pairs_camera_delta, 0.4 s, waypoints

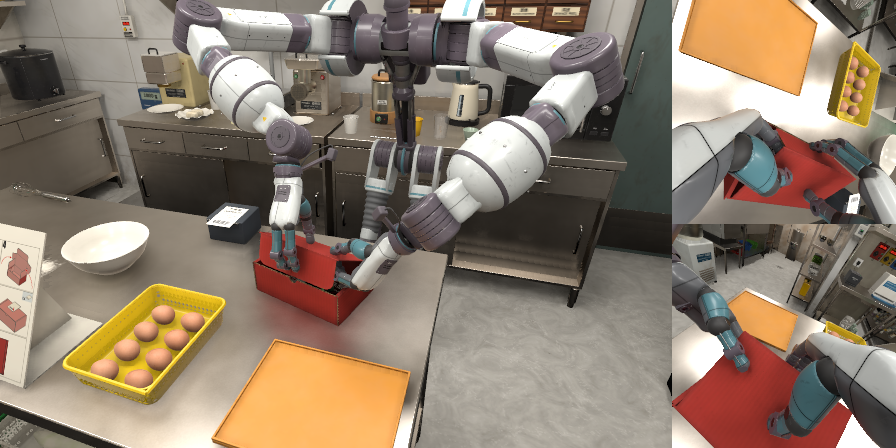R -80 59 989, 21 81 55, -36 59 -73, 76, tips 22 13 153, 30 111 154, 6 108 155. L -2 76 947, -64 -14 76, 17 -98 -4, 3, tips 20 -45 153, 30 -68 153, 6 -68 153. Base. Camera 1464, -2 -87 -49

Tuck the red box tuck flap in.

R: position x=+0 y=+8 z=+3 rotation rx=+6.3 ry=+2.6 rz=-1.8 grip=-15 thumb thumb_x=-1 thumb_y=+0 thumb_z=+0 index index_x=+0 index_y=-5 index_z=+1 middle middle_x=+0 middle_y=-3 middle_z=+0 | L: position x=-1 y=+2 z=-1 rotation rx=+1.3 ry=-0.6 rz=+0.0 grip=-2 thumb thumb_x=+3 thumb_y=-24 thumb_z=-9 index index_x=+0 index_y=+11 index_z=-5 middle middle_x=+0 middle_y=+11 middle_z=-6 | base forward=-1 left=+1 turn_left=+0.0
